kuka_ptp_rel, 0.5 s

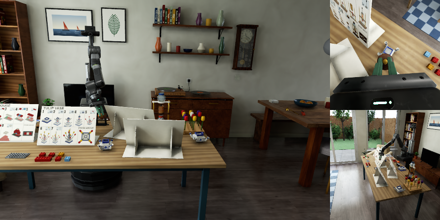R joints -5 50 68 23 34 138, 745 54 249, 45 27 -85, 51 -86 0, 14. Torso joints 526. Base. Camera 2364 22 732, -92 29 -27, 30 95 3

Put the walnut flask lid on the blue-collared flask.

PTP_REL {A1 -6.89, A2 -9.92, A3 3.64, A4 -2.28, A5 5.96, A6 2.74}
GRIP(6.5)
